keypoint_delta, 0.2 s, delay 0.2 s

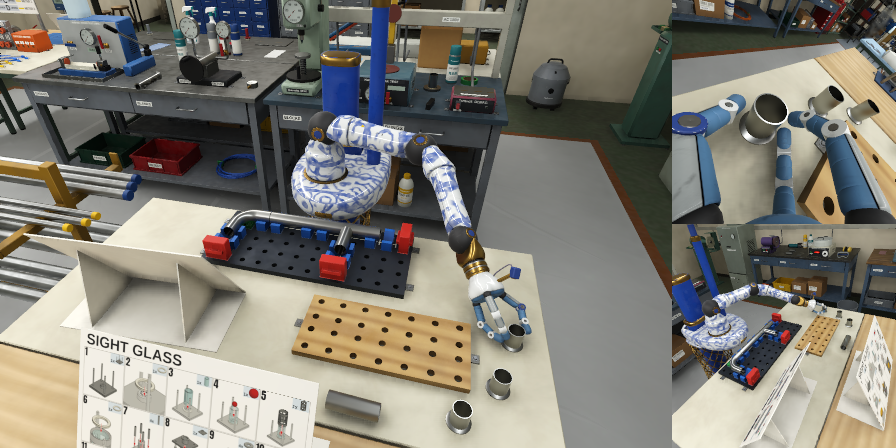R 384 784 609, 24 41 -88, -96 0 -27, 40, tips 0 -56 147, 12 7 147, -12 7 147. Base. Camera 818, -1 60 80, 100 1 0

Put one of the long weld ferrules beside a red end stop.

R500501501484501495515501504t500523500i495497500m505497500 B500500500
